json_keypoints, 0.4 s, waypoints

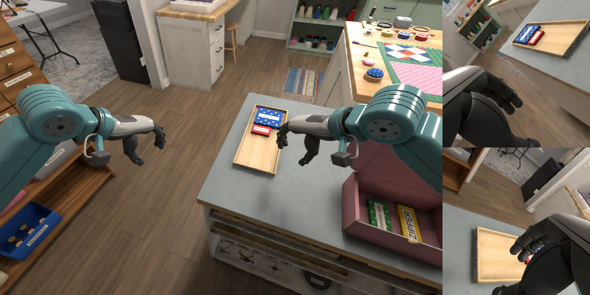R 481 -179 954, 5 3 -100, 82 57 6, 50, tips 15 14 125, 21 79 125, 4 79 126. L 483 181 951, 4 -3 -100, -82 58 -5, 49, tips 15 -15 125, 21 -79 126, 4 -79 125. Base. Head 0 48. Camera 158 0 1331, 67 0 -74, 0 -100 0
{"right": {"points": [474.5, -182.1, 1074.0, 452.0, -198.7, 952.2, 509.3, -159.0, 956.2], "thumb": [15.4, 14.3, 124.7], "index": [21.3, 79.0, 125.3], "middle": [4.3, 79.2, 125.5]}, "left": {"points": [477.9, 183.9, 1071.0, 454.6, 200.7, 949.4, 511.2, 160.8, 952.8], "thumb": [15.5, -14.6, 124.7], "index": [20.9, -78.8, 125.5], "middle": [4.0, -79.2, 125.4]}, "base": [0.0, 0.0, 0.000], "head": [0.000, 0.840]}

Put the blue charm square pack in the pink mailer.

{"right": {"points": [475.1, -181.9, 1073.7, 452.3, -198.5, 952.0, 509.8, -158.7, 955.9], "thumb": [15.5, 14.1, 124.7], "index": [21.3, 79.1, 125.3], "middle": [4.2, 79.3, 125.5]}, "left": {"points": [478.5, 183.9, 1070.6, 454.9, 200.7, 949.1, 511.5, 160.8, 952.4], "thumb": [15.3, -14.9, 124.7], "index": [20.9, -79.3, 125.5], "middle": [4.0, -78.8, 124.7]}, "base": [26.3, -9.4, 0.000]}
